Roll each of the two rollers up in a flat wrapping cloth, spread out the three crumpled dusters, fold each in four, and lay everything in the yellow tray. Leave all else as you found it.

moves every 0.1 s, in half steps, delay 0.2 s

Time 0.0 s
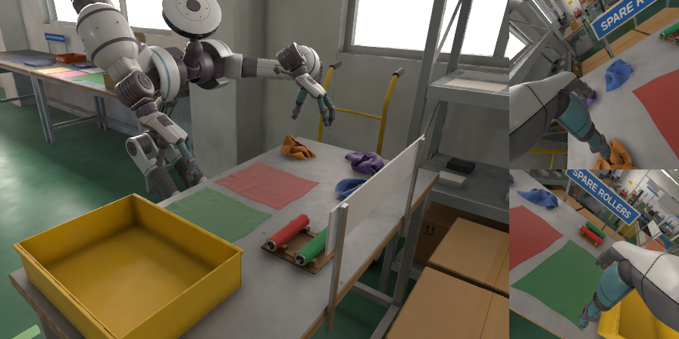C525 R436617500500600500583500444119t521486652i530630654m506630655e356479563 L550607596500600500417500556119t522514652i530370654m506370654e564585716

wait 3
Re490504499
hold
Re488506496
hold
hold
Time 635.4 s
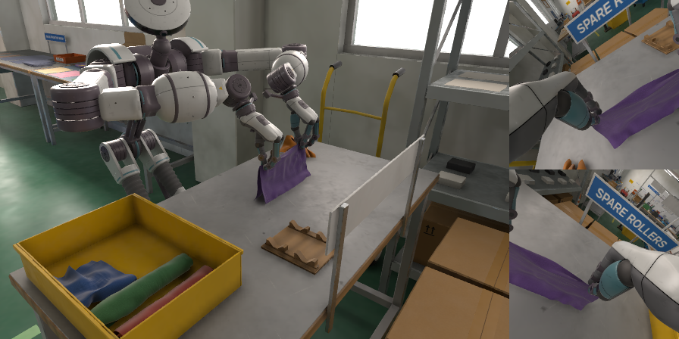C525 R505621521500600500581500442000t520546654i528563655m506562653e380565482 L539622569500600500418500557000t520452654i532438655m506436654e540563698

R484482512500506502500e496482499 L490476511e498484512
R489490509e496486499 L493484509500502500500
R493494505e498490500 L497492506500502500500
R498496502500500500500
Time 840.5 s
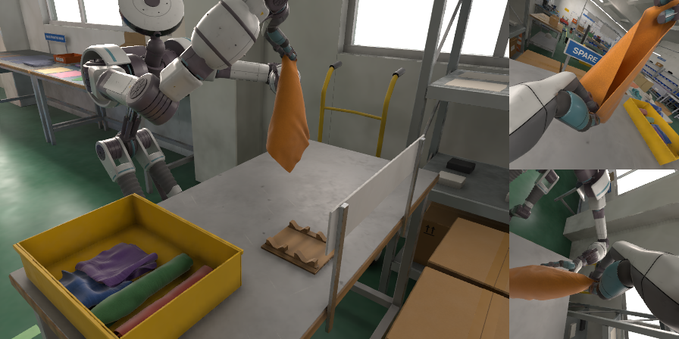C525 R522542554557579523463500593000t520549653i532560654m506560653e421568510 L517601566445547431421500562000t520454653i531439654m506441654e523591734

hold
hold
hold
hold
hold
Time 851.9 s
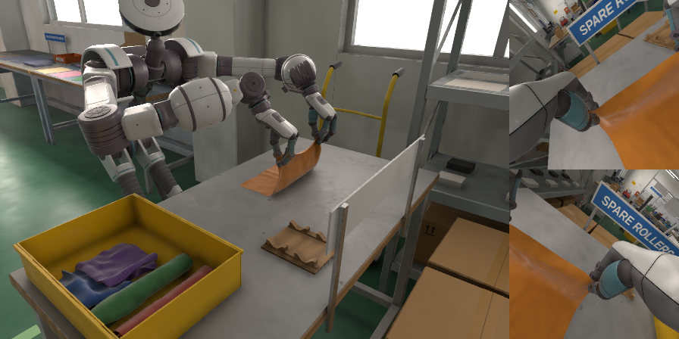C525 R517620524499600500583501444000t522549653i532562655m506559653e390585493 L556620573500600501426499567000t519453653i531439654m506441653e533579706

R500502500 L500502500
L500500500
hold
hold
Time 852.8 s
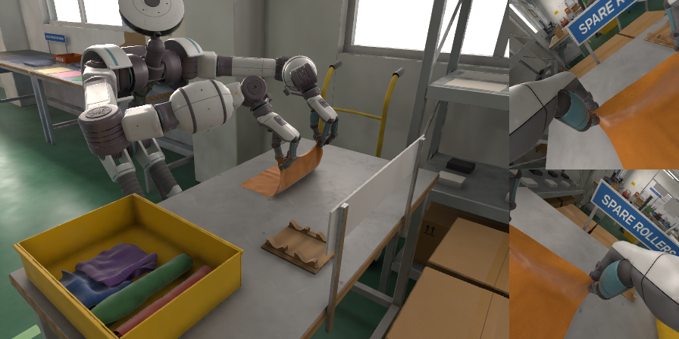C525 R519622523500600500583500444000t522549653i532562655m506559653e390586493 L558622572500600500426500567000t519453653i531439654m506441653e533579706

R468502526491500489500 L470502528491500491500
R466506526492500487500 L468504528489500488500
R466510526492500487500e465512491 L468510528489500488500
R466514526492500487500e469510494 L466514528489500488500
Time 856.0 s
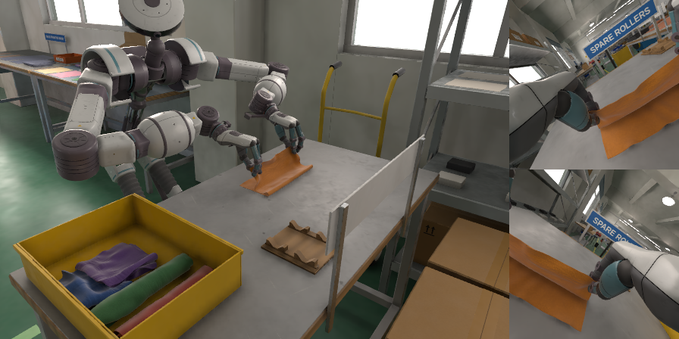C525 R497636539536590475575457449000t522549653i532562655m506559653e368604491 L535636590532590471433543561000t519453653i531440654m506441653e522592737

R532460474510500514500e527460496 L532460472513500512500
R532462474510500514500e527464498 L532464472513500512500
R532462474510500514500 L534464472510500514500
R534464472510500514500 L536466473511500512500
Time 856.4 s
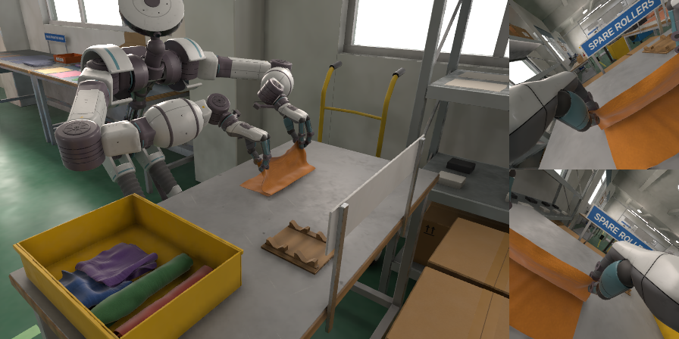C525 R503629535527595482578468447000t522549653i532562655m506559653e373596490 L542629585524595479430532564000t519453653i531439654m506441654e526587730

R536472473510500514500 L534472470511500512500
R534480472507500509500 L532482472509500509500
R530488476505500505500 L530488474505500505500
R521492481502500502500e514488502 L523492483502500502500
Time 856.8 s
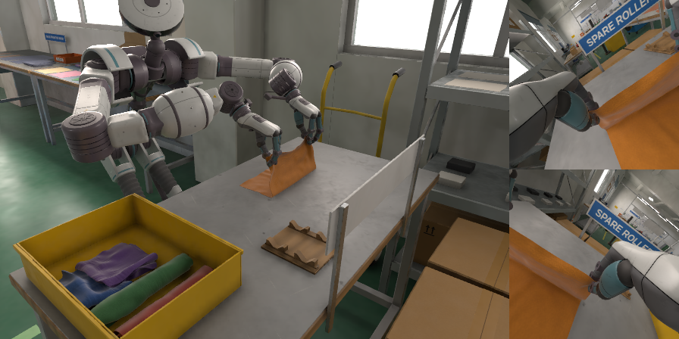C525 R510622529517598489581480445000t522549653i532562655m506559653e379590491 L549623579515598486428520566000t519453653i531439654m506441654e529582721

R514494488502500502500 L516492488502500502500e504492484
R507496495 Le503488494
L502498498
hold
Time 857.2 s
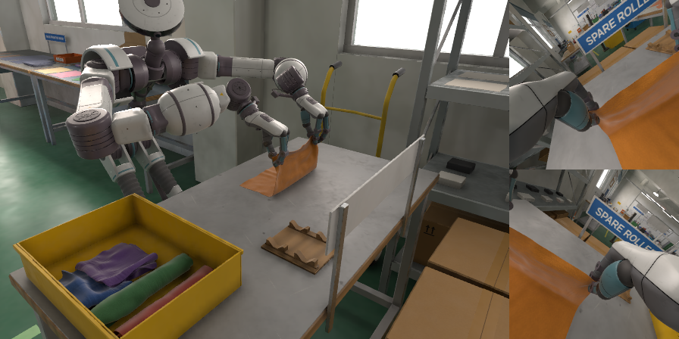C525 R514621526514599491582483445000t522550653i532562655m506559653e382587491 L553621576513599489427517566000t519453653i531439654m506441654e531581716

hold
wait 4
R495504503498500498500 L495504503498500498500
R489510509496500497500 L489508509496500497500
R482516516497500495500 L482514516495500495500
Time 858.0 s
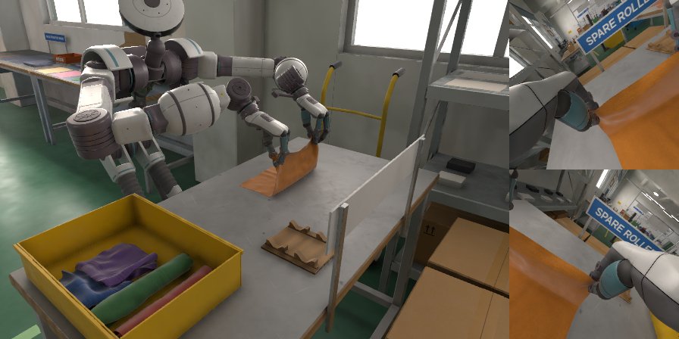C525 R514621526514598490581483445000t522550653i532562655m506559653e382587491 L553621576513599489427517566000t519453653i531439654m506441654e531580716

R477518519495500493500 L477518519495498493500
R473520521495500493500 L475522523493500493500
R473522522493500491500 L473522522493500493500
R473524522493500491500e478516499 L472524524493500493500
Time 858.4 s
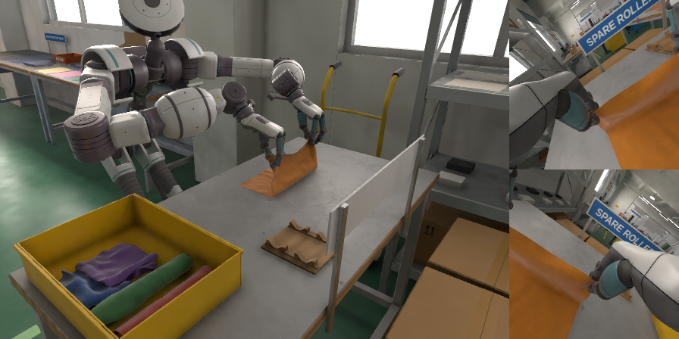C525 R511624528518598488581478445000t522549653i532562655m506559653e380590491 L550624579516598486428522565000t519453653i531439654m506441654e530582720

R473526522493500491500e478516499 L471526522493500493500
R473526521493500491500e478518499 L475528521491500491500
R475532521493500491500 L475530521491500491500
R477528519493500491500 L475528521491500491500
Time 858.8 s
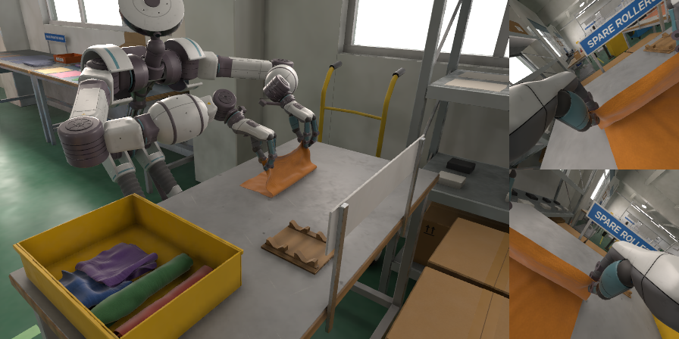C525 R506628532525595483579470446000t522549653i532562655m506559653e375594490 L544628583522596481429529564000t519453653i531440654m506441654e527585726

R475530519493500491500 L475530521493500491500
R475530519493500489500 L475530521493500491500
R475532519493500489500 L475530521491500491500
R477530521493500489500e483528506 L475530521491500491500
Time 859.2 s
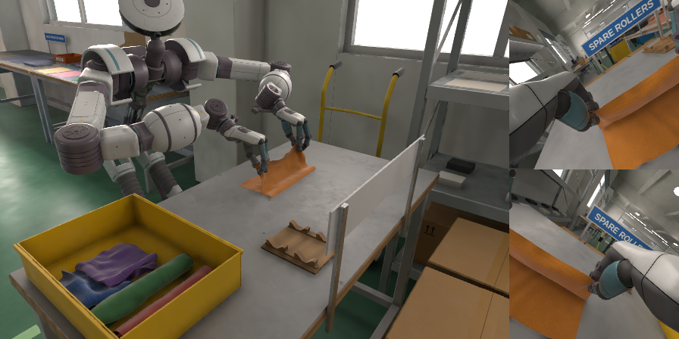C525 R501634536531593479577462448000t522549653i532562655m506559653e371599491 L539634587528593475431538562000t519453653i531440654m506441654e525590732

R477530521491500491500e485524504 L477530519491500491500
R479526517493500491500e485520504 L479528517491500493500
R482524514495500491500 L482524516493500493500
R486516510495500493500 L486516510495500493500
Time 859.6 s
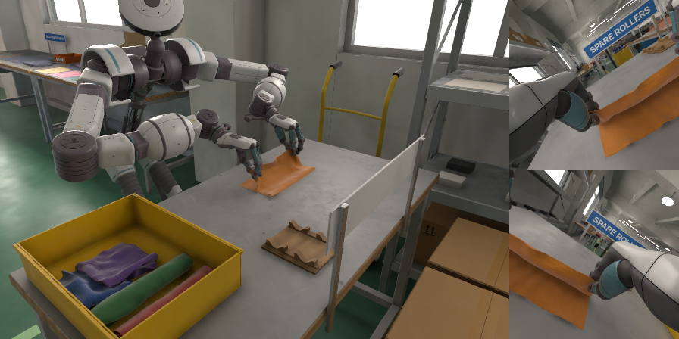C525 R496640540538589474573454450000t522549653i532562655m506559653e367605492 L534640591535589469434546560000t519453653i531440654m506441654e522594737

R491512507 L491512507
R497506504 L495506503
hold
hold
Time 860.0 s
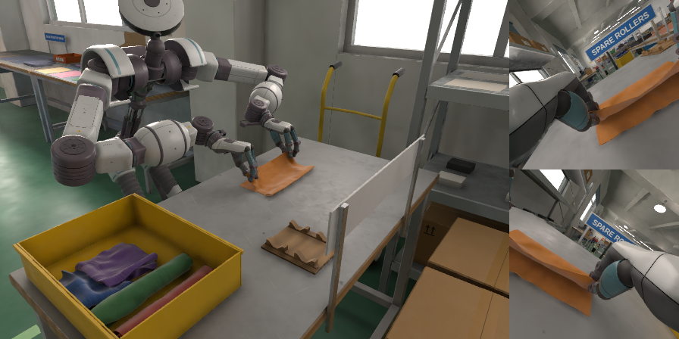C525 R493643542542586471571449452000t522549653i532562655m506559653e364609492 L531644593538586466436551558000t519453653i531440654m506441653e520597740

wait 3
R496504501498500498500 L498504502498500498500
R493508505499500496500 L495510505496500497500
R491512509497500495500 L491514509497500495500e497502508
R489512509497500494500 L489512509495500495500
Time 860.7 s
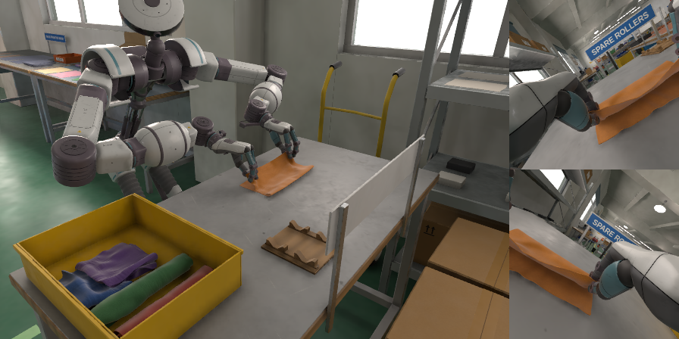C525 R493644543543586471571448452000t522549653i532562655m506559653e364609493 L531644593539586466436552557000t519453653i531440654m506441653e519597740

R491512507497500495500 L491510507
R493510505 L493510505498500498500
R497506504498500498500
hold
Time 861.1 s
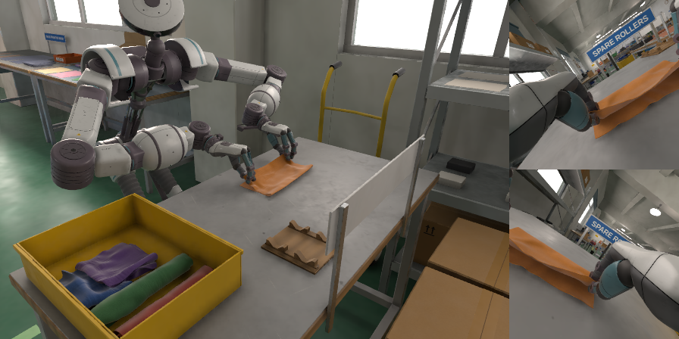C525 R491647544546583469569445453000t522549653i532562655m506559653e362612493 L529647595541584463438555556000t519453653i531440654m506441653e519598741

hold
hold
hold
Rt503525489i497483492m500496497 Lt505473489i498516492m501506496
Rt501511495i498496497m500506500 Lt504487495i498502498m500496499
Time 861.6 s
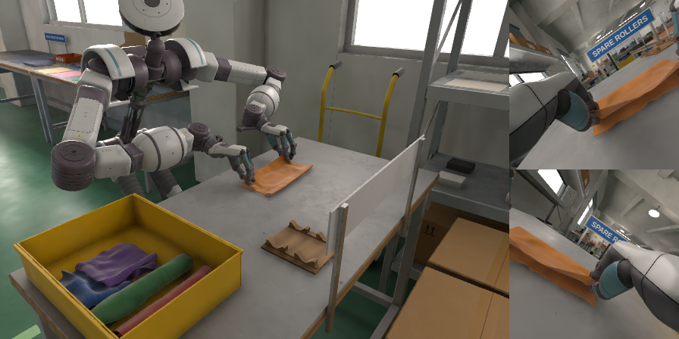C525 R490647545546583468569444454000t522549653i532562655m506559653e362613494 L529647595541583463438555556000t519453653i531440654m506441653e518598741

R500498500t501494499i500511501m500514501 L500500502t504503499i501488501m500487500
Rt502488500i502515501m500514501 Lt505510501i503484501m500483501
Rt502487501i500516500m500515501 Lt504512501i502484500m500485501
Rt500492501i500508499m500508501 Lt501508501i501492500m500493501
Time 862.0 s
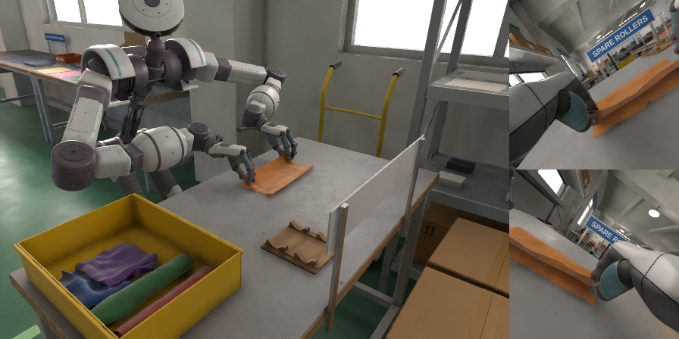C525 R490647545546583468569444454000t519549652i530566655m506566653e362613494 L529647595541583463438555556000t519452652i528434655m506434653e518598741

Rt500498501i500502499 Lt500502500i500499499
Ri500499500 Li500502500
Lt499500500
R498500502 L498498502
hold
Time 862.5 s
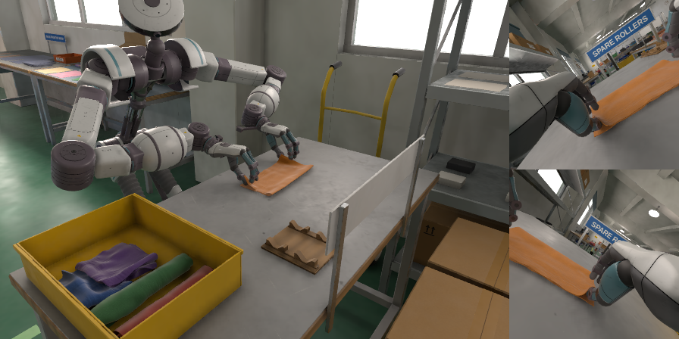C525 R490647545546583468569444454021t521537654i530579655m506579654e362613494 L529647595541583463438555556020t522462653i530422655m506421654e518598742

R498498502 L498498502
R498498502 L498498502
R498498502 L498498502
R498498502
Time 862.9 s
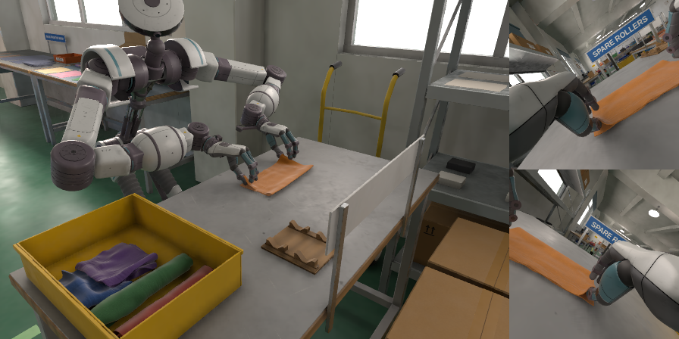C525 R490647545546583469569444454021t521538654i530579655m506579654e362613494 L528647596541583463438555556020t521462653i530422655m506421654e518598742

R498498502 L500500502
hold
hold
hold
